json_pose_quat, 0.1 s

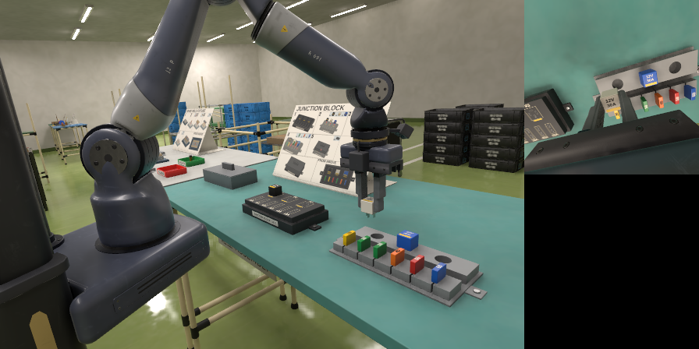R 308 -407 939, 0 -1 -100, -40 -92 1, 26. Base. Camera -303 -529 1173, 83 50 -25, 50 -86 -9
{"arm": {"position": [0.308, -0.407, 0.939], "rotation": [0.005, 0.979, -0.206, 0.003], "gripper": 0.026}, "base": [0.000, 0.000, 0.000]}

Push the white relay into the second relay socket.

{"arm": {"position": [0.322, -0.374, 0.957], "rotation": [0.001, 0.979, -0.206, 0.002], "gripper": 0.000}}
